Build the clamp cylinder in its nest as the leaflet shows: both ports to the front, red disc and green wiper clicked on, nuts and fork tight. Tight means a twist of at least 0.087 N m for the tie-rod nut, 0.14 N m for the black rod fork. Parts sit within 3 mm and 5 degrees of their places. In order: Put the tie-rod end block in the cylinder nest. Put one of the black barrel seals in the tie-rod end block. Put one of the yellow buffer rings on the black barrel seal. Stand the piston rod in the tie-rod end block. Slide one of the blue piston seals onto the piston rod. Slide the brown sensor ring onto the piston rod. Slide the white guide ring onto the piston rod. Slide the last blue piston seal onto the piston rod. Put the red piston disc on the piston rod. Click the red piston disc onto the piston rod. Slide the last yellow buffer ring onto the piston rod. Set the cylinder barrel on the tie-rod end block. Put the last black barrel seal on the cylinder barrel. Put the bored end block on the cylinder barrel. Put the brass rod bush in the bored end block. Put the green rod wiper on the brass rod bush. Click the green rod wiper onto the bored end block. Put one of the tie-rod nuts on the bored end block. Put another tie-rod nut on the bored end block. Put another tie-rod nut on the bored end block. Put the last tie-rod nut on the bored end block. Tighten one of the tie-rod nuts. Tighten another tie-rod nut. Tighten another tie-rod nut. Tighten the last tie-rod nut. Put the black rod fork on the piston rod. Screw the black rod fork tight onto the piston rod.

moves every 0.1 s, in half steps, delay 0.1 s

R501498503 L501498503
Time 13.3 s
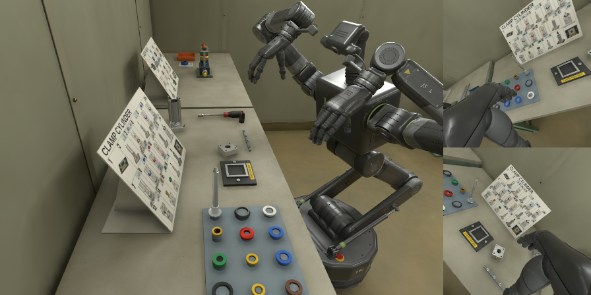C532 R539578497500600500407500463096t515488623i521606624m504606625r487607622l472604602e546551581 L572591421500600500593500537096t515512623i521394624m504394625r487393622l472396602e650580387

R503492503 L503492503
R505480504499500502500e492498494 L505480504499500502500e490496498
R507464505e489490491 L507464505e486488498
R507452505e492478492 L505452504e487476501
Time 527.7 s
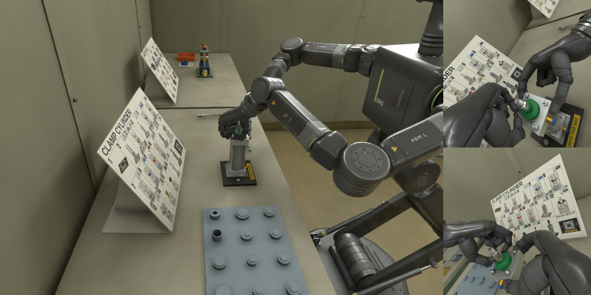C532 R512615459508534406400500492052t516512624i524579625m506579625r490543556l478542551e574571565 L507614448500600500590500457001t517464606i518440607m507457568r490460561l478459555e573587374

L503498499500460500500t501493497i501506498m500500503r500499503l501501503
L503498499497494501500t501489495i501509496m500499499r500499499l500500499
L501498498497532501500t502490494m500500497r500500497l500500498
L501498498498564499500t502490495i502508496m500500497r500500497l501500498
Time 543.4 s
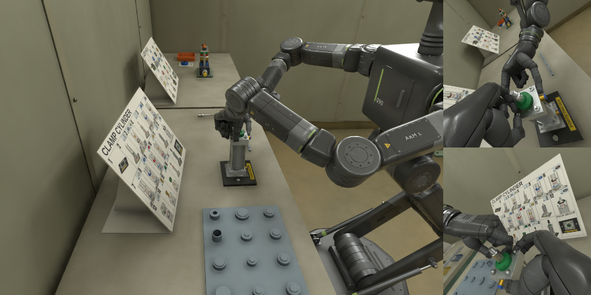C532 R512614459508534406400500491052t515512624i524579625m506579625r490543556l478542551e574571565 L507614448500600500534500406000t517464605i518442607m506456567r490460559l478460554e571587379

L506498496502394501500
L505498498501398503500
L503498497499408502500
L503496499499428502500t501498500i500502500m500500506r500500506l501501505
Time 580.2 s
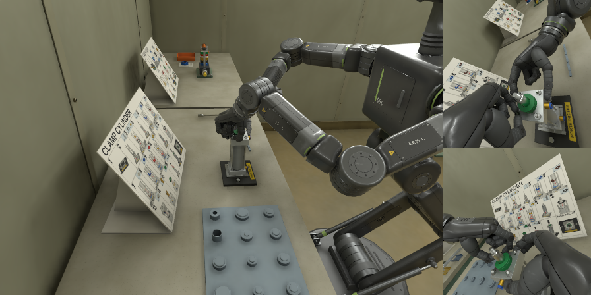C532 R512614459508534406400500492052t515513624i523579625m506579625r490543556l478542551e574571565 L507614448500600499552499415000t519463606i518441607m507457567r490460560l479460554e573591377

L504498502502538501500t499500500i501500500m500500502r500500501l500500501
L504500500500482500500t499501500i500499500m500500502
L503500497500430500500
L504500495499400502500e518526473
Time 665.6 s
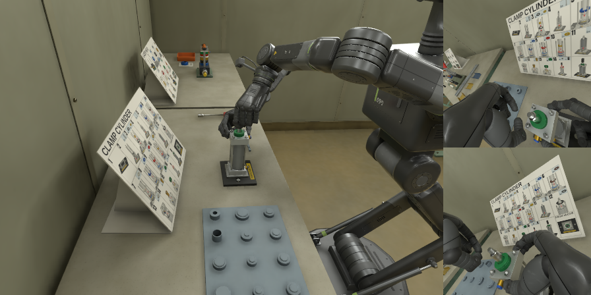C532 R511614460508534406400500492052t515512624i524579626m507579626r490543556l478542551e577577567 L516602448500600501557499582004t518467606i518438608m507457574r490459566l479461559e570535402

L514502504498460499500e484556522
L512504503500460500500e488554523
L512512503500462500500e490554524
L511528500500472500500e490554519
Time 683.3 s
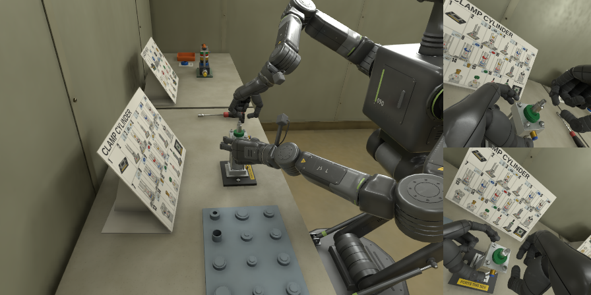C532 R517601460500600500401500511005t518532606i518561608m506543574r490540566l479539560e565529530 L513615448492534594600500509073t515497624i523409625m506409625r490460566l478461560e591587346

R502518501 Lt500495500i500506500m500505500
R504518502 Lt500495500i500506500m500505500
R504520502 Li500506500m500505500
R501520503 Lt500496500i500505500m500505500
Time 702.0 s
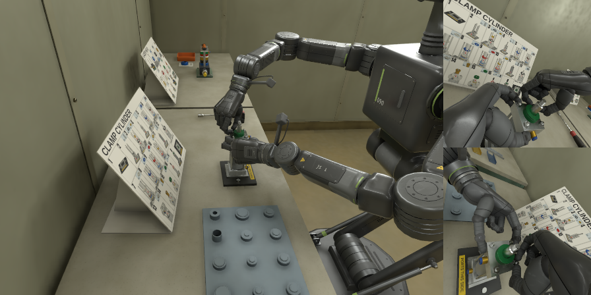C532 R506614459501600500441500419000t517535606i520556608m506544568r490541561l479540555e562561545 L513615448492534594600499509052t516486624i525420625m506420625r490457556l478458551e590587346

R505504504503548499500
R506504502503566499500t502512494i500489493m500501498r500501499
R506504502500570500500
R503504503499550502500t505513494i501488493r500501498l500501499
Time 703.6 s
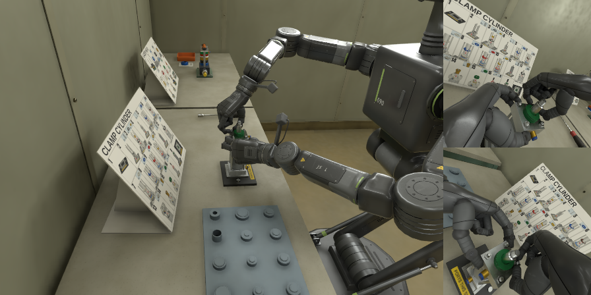C532 R506614459501600501419501441003t516533606i518558607m506545566r490542558l478541553e561557543 L513615448492534594600499509052t516486624i525420625m506420625r490457556l478458551e590587346

R500502500498416499500
R500500500498416499500t500501500
R503502499498412499500i499502502e486560466
R503502499498430499500
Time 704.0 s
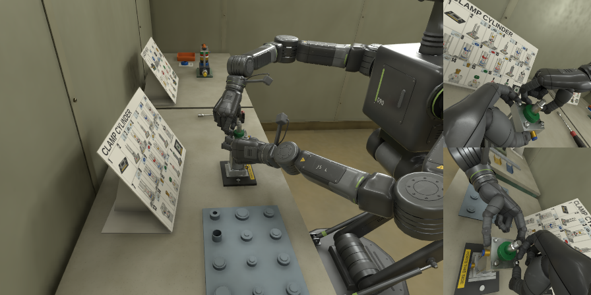C532 R506614459501600501465501406004t516533606i518560607m506545566r490542558l478541553e561563543 L513615448492534594600499509052t516486624i525420625m506420625r490457556l478458551e590587346

R504502500498462499500
hold
hold
hold
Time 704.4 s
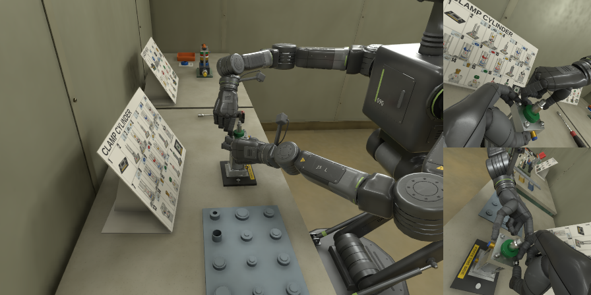C532 R506614459501600499489499401004t516534606i518560607m506545566r490542558l478541553e559569539 L513615448492534594600499509052t516486624i525420625m506420625r490457556l478458551e590587346

R505486504 Lt502472494i498515498m500514497
R503468508 Lt501490499i499505500m500505499
R501446518502500501500m500500501r500499501l501500501 Lt500501500i500499500m500499500
R501440524t501499500i500500499m500499504r500500503 Lt500501500i500499500m500499500
R500456520m500500505r500500504l501498503 Lt500501500i500498500m500498500
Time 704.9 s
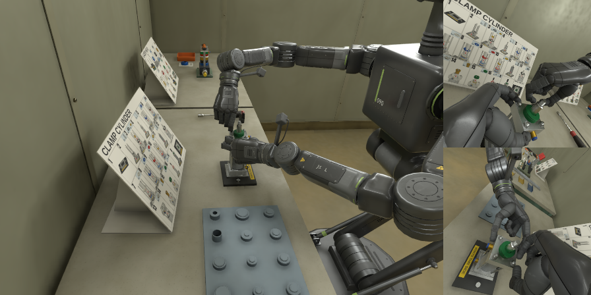C532 R506609460501600500489500401004t516534606i518561609m506545566r490542558l478541553e559567539 L513615448492534594600499509054t516488624i524419625m506419625r490457556l478458551e590587346

Rm500500506r500500504l501498503 Lt500502500i500498500m500498500
Rt501500501m500499504r500500503l500499503 Lt500506500i500495500m500495500r500501501l500501501
R502498501m500499503l500499503 L502498494t500510500i500489500m500489500r500502504
Rm500500502r500500502l500500502 L504494469t500509500l501502505
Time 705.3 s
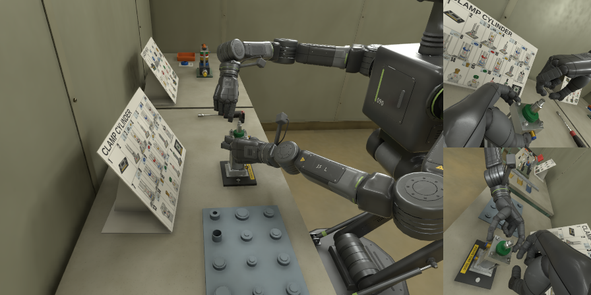C532 R506603463501600500489501401005t517533606i518561608m506544572r490542563l479539557e560565540 L513615449492534594600499508060t515490624i524416625m506415625r490457556l478458551e590587346

Rl500500502 L505488443i499495500m500495500r500502507l501501504
L505484426r500501505l501501506
Rr500499501 L508486430m500501500r500500504l500501504
L506492455i500501500r500500502l500501504
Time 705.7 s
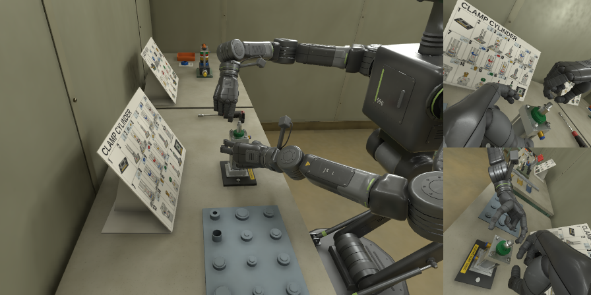C532 R506603463501600500489501401005t517533607i518561608m506544574r490542564l478539559e560565541 L514613439492534594600499509078t515499624i524407625m506407625r490460563l479460556e594582341

L503496482t500499500r500500502l500500502
Rr500499501
hold
hold
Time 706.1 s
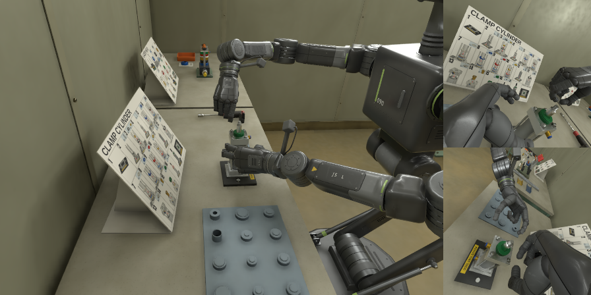C532 R506603463501600501489501401005t517533607i518561608m506544574r490541565l478539559e560565540 L514612433492534594600499509077t515499624i524408625m506407625r490460566l478461559e597578338

Rt500499501i500501502m500500501
Rt501493508i498510511m499501510
Rt501478517i499525518m498514535
Rt499463516i502537514m497543548
Rt500465509i506532505m499557539
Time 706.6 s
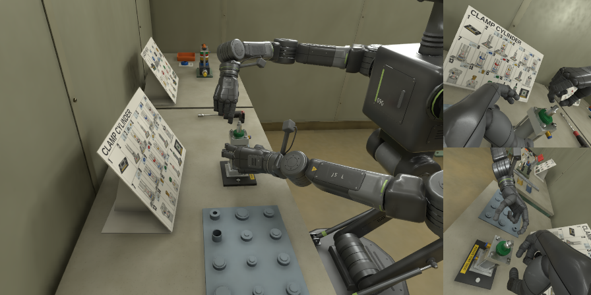C532 R506603463501600501489501401018t518526615i516572619m506544587r490540566l478539559e560565540 L514612433492534594600499509077t515499624i524408625m506407625r490460566l478461559e597578338

Rt498475500m501543518
Rt498489498i505508499m503525502
Rm502512499
hold
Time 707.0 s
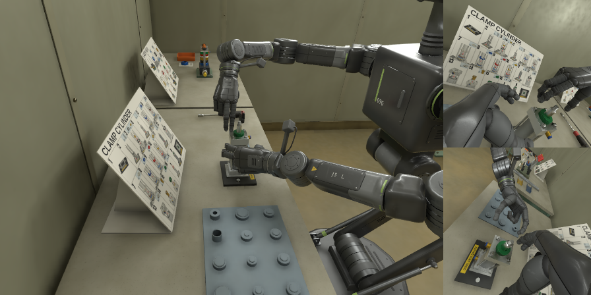C532 R506603463501600501489501401096t516490624i522605624m505599626r490540566l478539559e560565540 L514612433492534594600499509077t515499624i524408625m506407625r490460566l478461559e597578338

hold
Rm500501500 Li500499500m500501500
Lt500503500i498496500m499514497
Lt500508500i495491500m499533484
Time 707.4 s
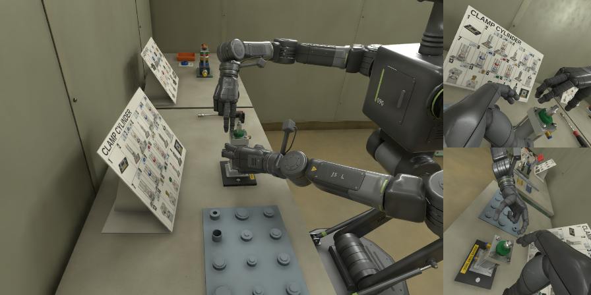C532 R506603463501600501489501401096t515488623i524604625m506607625r490540566l478539559e560565541 L514612433492534594600499509076t515499624i524407625m506408625r490460566l478461559e597578338

Lt500512499i494489499m499544462
Lt500510499i494491498m501534457
Lt500506499
Lm501504488
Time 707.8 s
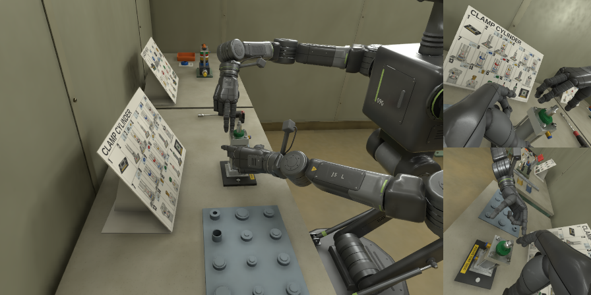C532 R506603463501600501489501401096t515488623i524604625m506607625r490540566l478539559e560565541 L514612433492534594600499509071t515511623i517395624m505454585r490460566l478461559e597578338

Lm500502493
Li499498499m500501495
R503500503495506496500t500501500i500501500m500499500 L502494505495494496500t500499500i499501500m500500496
R504502506488516488500 L506490511487484490500t500493502i500507502m500500498r500500499e490472502
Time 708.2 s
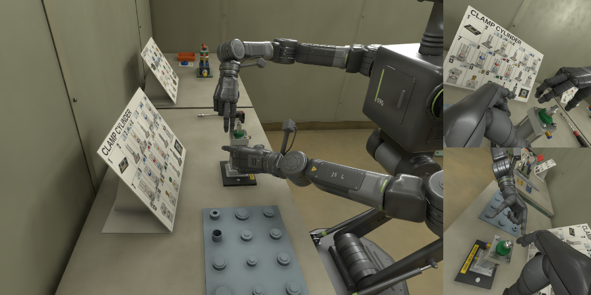C532 R506603463501600500489500401096t515488623i524604625m506607625r490540566l478539559e560565541 L514612433492535593600499509070t515512623i515397625m506457575r490460566l478461559e597578338

R502506510481524483500t500502500i500499500m500498500 L508484517479478482500t500498500i500502500r499500500e482454507
R503506512478528480500t500501500i500499500 L508482517476474481500t500495501i500501500e474444515
R503508514478528480500i500499500m500497500 L508484517476474479500t500494500i500499499r500500501
R503508512478526480500m500498500 L508484517478474480500i500498499m500500501
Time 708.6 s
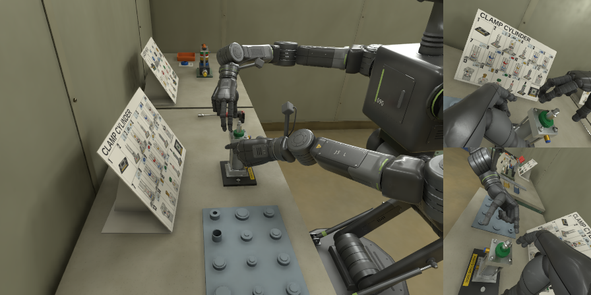C532 R506605464512598487472490405096t515490623i524603625m506605625r490540566l478539559e562568545 L515610436483548586596490525061t515507624i515405627m506457574r490460566l478461559e594571339

R504508510478526480500t500502501i500499501m500498500e516520529 L508486517476474479500t500494500i500503498
R504508510478526480500 L508486517476474481500t500495500
R506508511480526481500i500497500m500498500 L508484517476474481500t500495500i500495499
R506508511480526481500t500502500i500498500 L507484518476474479500t500495497i500489499
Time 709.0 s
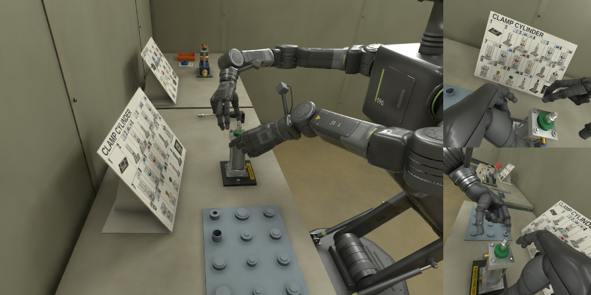C532 R507607465522593469453482414096t515492624i524603625m506603625r490540566l478539559e565572551 L516608438476564573588482545052t515499624i515409626m506457575r490460566l478461559e587561345

R504508510478528480500t500502500i501500500 L506484518476474479500t500495495
R504510510478526480500t500507502i500498501m500496501r500500499 L506484518476474479500t500495493
R506510511478526480500t500502500i500497500m500497500r499500500 L506484516476474481500t500496494
R507508509480526481500t500505501i499497501l501500500 L506484518476474481500t500494491e466454575
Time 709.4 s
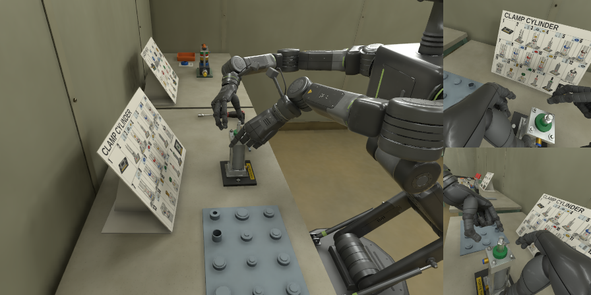C532 R508608467527583451435479427090t515495625i524600626m506600625r490540566l478539559e569578557 L517606441474578557575479563050t516492619i515398625m506457575r490460566l478461559e579553356

R508508508480526481500t500498499i500500499m500499500r500500501e513510516 L506486518476474479500t500494491e471458577
R507508509478526480500t500503500i500498500m500497500r501500500e525512528 L504486517476474479500t500494492e475466579
R507510509478528480500t500511501i500494500m500493500r500501498l500500498e525520528 L504486515476474479500t501494495e475474579
R508512508478528480500t500501500i500498500m500499500r500501500l500500501e526522526 L504488515476474479500t501493497i500503501e481480581
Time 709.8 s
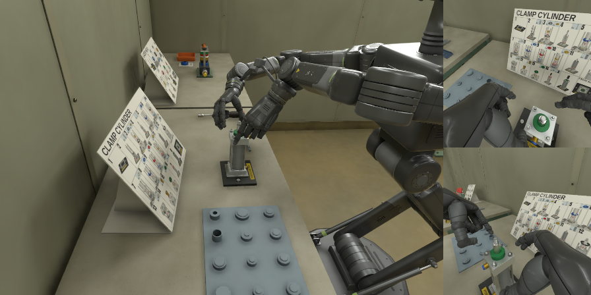C532 R509610469528571435420480444084t515498625i524597626m506597625r490540566l479539559e574580562 L517604444478590538559481579043t516485609i515398625m506457575r490460566l478461559e573544372

R508508508480526481500t500505500i500497500m500497500r500500499l500500499 L504482517477474482500t501489497i500512503m500500498r500500498l501500499
R508508508480526481500t500495498i500501499m500502500r500499501l500500501 L504486515477474482500t501494499i500504500m500500499r500500499l501500500
R508510506480526481500t500497499i500501500m500499500 L503488514476474481500t501495500i500506499r500499500
R508510506478528480500t500497499i500500499r500500501 L503488514476474479500i499503498m500500501r500500501
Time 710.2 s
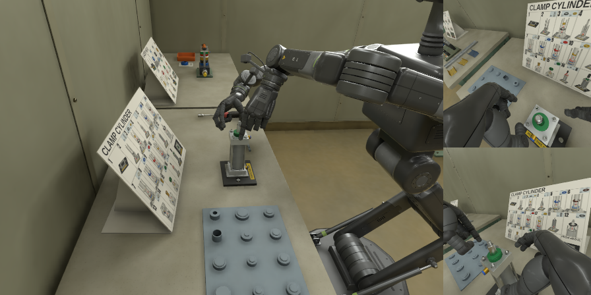C532 R510612470523557421408485463078t516502625i524594625m506594625r490540565l478539559e579584568 L518602447486597520540487591029t517476606i515407627m506457573r490460565l479461559e569541388

R509510504478526480500t499500500i500498500m500499500 L502486516478474480500t500493500i500503498
R509510499478526480500t500501500 L504488515478474480500t500493500i500506491e494526586
R508508491482524481500t500502500m500499500 L504490510482480486500i501511483e496528570
R509506478485522485500i500499500m500499500 L505496504491490492500t500497500i501511483
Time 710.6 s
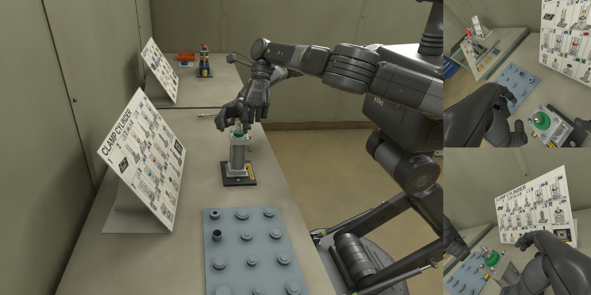C532 R511614470514541410402495483078t515500624i523593625m506594625r490540566l478539559e583586571 L519600450498600503522498597019t517469607i515414622m506457574r490460566l479461559e568543405

R509502463489516491500t500501500 Lt500502500i501510489
R510500452 Lt500504500i501510497
R507498457 Li501511500
R503498477500500500500 L501498498i502512500
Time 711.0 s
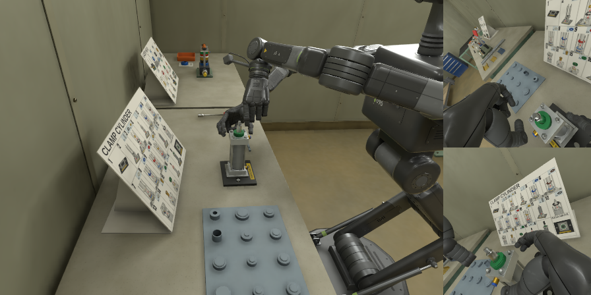C532 R512615463508534406400500492076t515501624i523592625m506593625r490540566l478539559e580580570 L519599450501600500520500598013t517471607i517428608m506457574r490460566l479461559e567545409

Li501505500
Lt500499500i501505500
Lt500498500
Lt500497500
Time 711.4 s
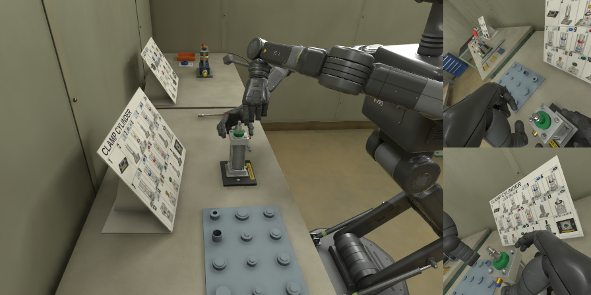C532 R512615462508534406400500492076t515501624i523592625m506593625r490540566l478539559e578579568 L519599450500600500520500598010t517471607i518437608m506457574r490460566l479461559e567545410

Lt500497500
R502496496 L502498496t500497498i500505498m500500499r500500499l500500499
R502496496 L502498494t500498500i500501500m500499500r499500500l500501500
L502498494t500498499i500503499m500500499r500500499
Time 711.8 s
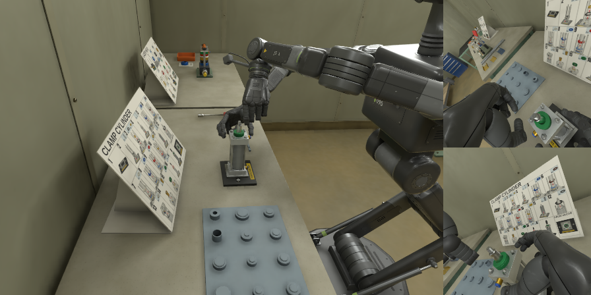C532 R512615461508534406400500492076t515501624i523592625m506593625r490540566l478539559e578579568 L519599450500600500520500598004t517468606i518440607m506457574r490460566l479461559e567545410

R503496497 Lt500500501i500498501m500500501r500500501l500500501
hold
hold
R501498492 L503506499
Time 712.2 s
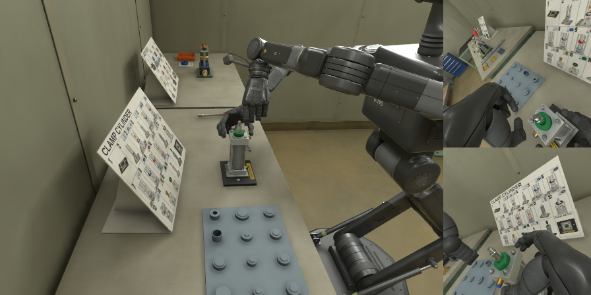C532 R512614461508534406400500492076t515501624i523592625m506593625r490540566l478539559e578578568 L519599449500600500520500598004t517467606i518439608m506457574r490460566l479461560e567545409

R500498489501498498500t500503500i500497500m500497500 L503514499
Rt500505500i500495500m500495500 L503520497
Rt500505500i500494500m500495500 L502520496
R503498497t500505500i500494500m500495500 L501520498
